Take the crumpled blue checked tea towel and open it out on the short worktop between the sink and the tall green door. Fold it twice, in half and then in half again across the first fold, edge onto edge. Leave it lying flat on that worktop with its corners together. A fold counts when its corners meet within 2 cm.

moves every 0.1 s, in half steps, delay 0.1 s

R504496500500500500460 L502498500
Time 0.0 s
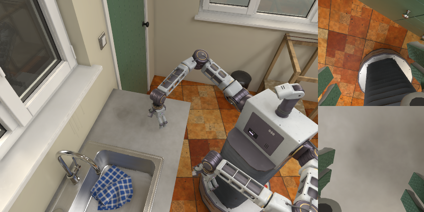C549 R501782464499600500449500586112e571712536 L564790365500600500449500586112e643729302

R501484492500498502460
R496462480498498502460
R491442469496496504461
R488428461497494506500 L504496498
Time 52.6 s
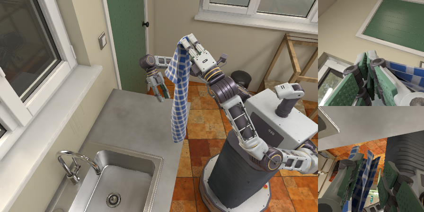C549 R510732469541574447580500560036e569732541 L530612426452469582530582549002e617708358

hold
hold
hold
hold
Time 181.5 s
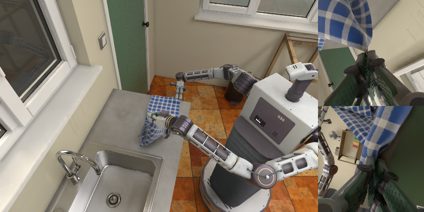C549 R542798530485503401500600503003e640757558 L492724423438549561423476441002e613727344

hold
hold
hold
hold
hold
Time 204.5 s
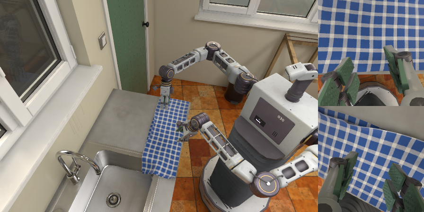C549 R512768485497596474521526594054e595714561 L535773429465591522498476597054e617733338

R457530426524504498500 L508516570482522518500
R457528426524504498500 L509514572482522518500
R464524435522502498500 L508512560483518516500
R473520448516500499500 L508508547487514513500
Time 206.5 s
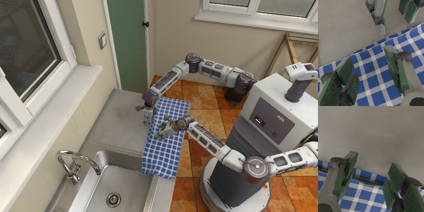C549 R485784465492600501524501597054e562719535 L502779436438574527538498592053e612732353

R504516500 L428520464505510516500
R504516500 L452526476505508512500
R504516500 L477528488
R504512500 L494524499
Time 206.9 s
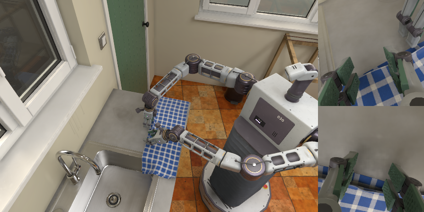C549 R485788465492600501524501597054e562720535 L487784429434567534545499589054e612736358

R504508500 L500518500500500502500
L502510500
hold
hold
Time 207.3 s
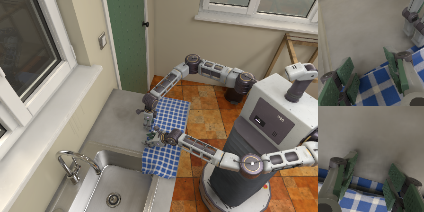C549 R485791465492600501524501597054e562720535 L485789429433566534545500589054e612738361

R504498500 L506496499
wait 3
R502500500
R502502500
R502504500
hold
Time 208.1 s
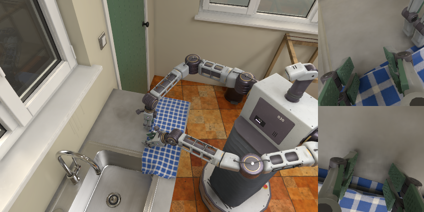C549 R485791465492600502524500597054e562720535 L486789429433566534545500589053e612738361

hold
hold
L504498500
L504500500
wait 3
L504500498
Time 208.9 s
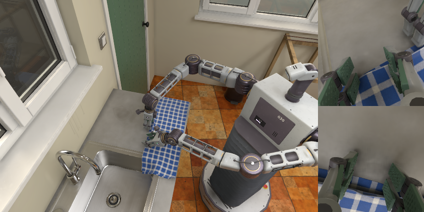C549 R485791465492600502524500597054e562720534 L486789429433566534545500589054e612739361

L501500494
L501500488
L501500484
L501500484
L501500484
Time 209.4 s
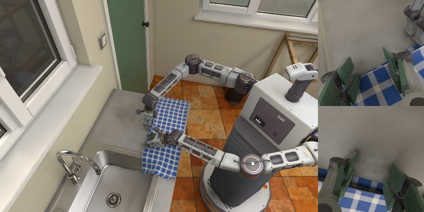C549 R485791465492600502524500597054e562720534 L485789428433566535545500589053e612739361

L501500488
hold
L503500494
hold
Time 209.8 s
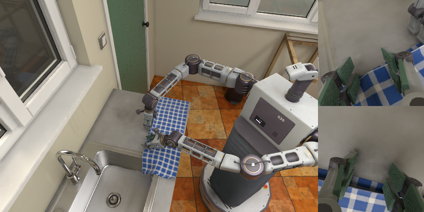C549 R485791465492600502524500597054e562720534 L485789426433566535546499589053e612739360

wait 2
L503498492
L501498490
L501500488
L501498490
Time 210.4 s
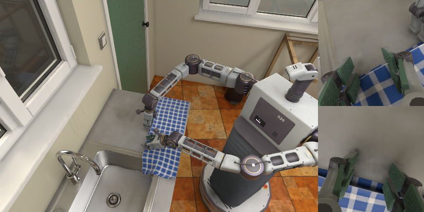C549 R485791465492600502524500597054e562720534 L485789425433566535545500589053e612739360

L503494492
L506488495
L512474499
L518464500
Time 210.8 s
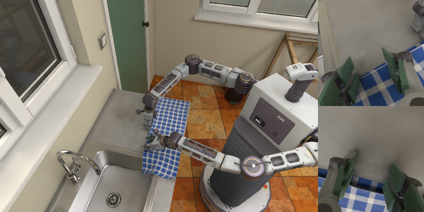C549 R485791465492600502524500597054e562720534 L484788424433566534545500589053e613739359

L514472501
hold
R502504500
L504498500
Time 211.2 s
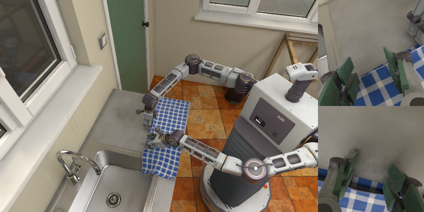C549 R485791465492600502524500597054e562720534 L486784424433566534545500589053e613737355

L508496501
R502494500500500502500 L527490510498498496500
R504482498 L550484519497494492500
R508470495 L569478532495492490500e500482478
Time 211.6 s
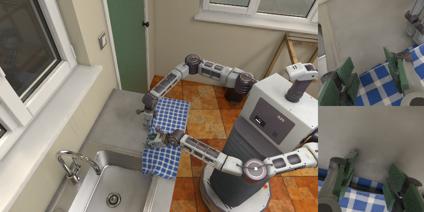C549 R485791465492600502524500597054e562720534 L488783425434567534545500589054e613737354

R517464492500498500500 L584476538495490486500e499478484
R533472487500498496500 L590480540495490484500e497482492
R542484480497500494500 L592488542494490482500
R546494480497500492500 L590498542492488483500
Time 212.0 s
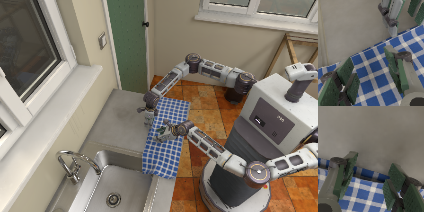C549 R488785464493600502523500597054e563719536 L504779433438573527538499592053e613733348

R546498480497498490500 L588502544492488481500
R539504482 L590506544492488481500e492492525
R529512487500500496500 L588508542494488482500e491492529
R517518492 L578514537495490484500
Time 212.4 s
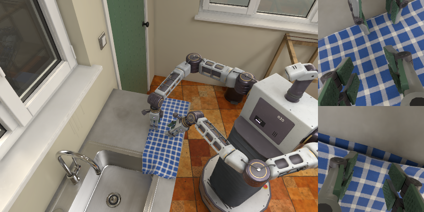C549 R497786460498600500523501597054e564720537 L523780442446582517530499596054e613732350

R510518497 L563520528495492486500
R500516500 L540530516
R496512500 L519532506
R494508501 L508526501500500498500
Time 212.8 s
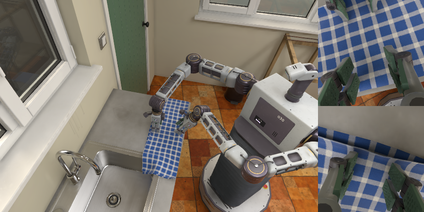C549 R499790459499600500523500597054e564720537 L536785449452587512524500597054e612733354

R496506500 L506518499
L504510502
hold
hold
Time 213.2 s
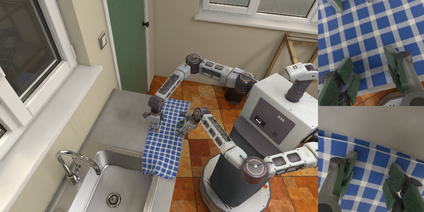C549 R498791459499600500523500597054e563721536 L537790449453587511524500597054e612736354

hold
hold
R500504502500500500490 L502500500500500500490
R500504502500500500490 L502500500500500500490
R500504500500500500490 L502502500500500500490
